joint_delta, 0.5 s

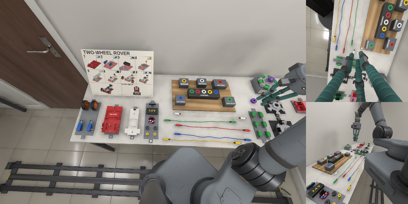R joints -4 0 25 89 -17 85 -32, 569 71 236, -9 11 -99, -15 98 13, 21. Torso joints 767. Base. Camera -17 216 781, 31 34 -89, 74 -68 0

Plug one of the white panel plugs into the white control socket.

R653254606487653465410500 B500500500
